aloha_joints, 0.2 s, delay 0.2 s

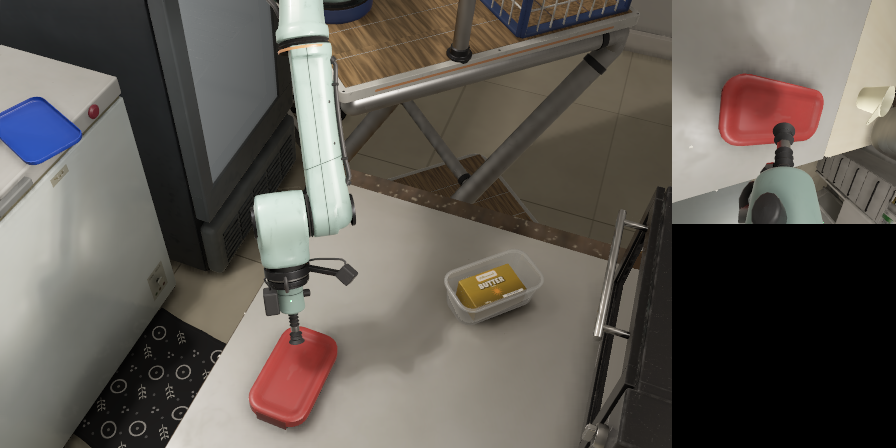R joints -59 68 14 71 -17 9 91, 614 648 66, 11 54 -83, 22 80 55, 40. Camera 781 1215 1021, -25 -61 -76, -92 38 0
[-1.033, 1.191, 0.236, 1.240, -0.299, 0.157, 1.595, 1.00]

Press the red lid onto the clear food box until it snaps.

[-1.075, 1.318, 0.265, 0.966, -0.424, 0.604, 1.676, 0.00]
